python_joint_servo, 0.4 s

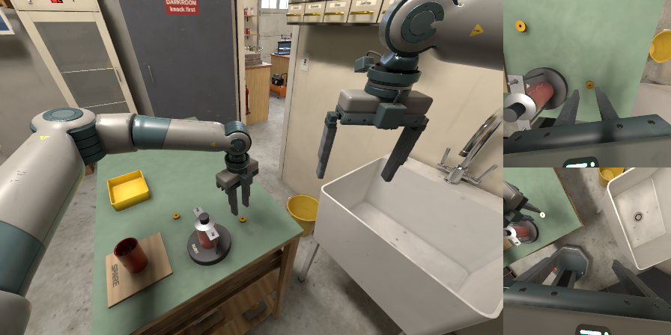R joints 120 42 -92 115 -62 97 -105, 488 -189 1180, 0 0 -100, 0 -100 0, 128. L joints 96 25 -101 102 -87 81 127, 587 76 942, 0 0 -100, 77 -64 0, 40. Torso joints 701. Base. Camera 143 5 1441, 80 6 -60, 7 -100 0
right.servo_j([2.094, 0.730, -1.603, 2.008, -1.083, 1.689, -1.840])
right.gripper.move(0.128)
left.servo_j([1.678, 0.440, -1.755, 1.783, -1.510, 1.410, 2.212])
left.gripper.move(0.040)
torso.move(0.701)
base.move(0.000, 0.000, 0.000)

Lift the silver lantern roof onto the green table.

right.servo_j([2.094, 0.729, -1.603, 2.007, -1.083, 1.690, -1.840])
left.servo_j([1.805, 0.543, -1.669, 1.912, -1.373, 1.522, 2.123])
left.gripper.move(0.042)
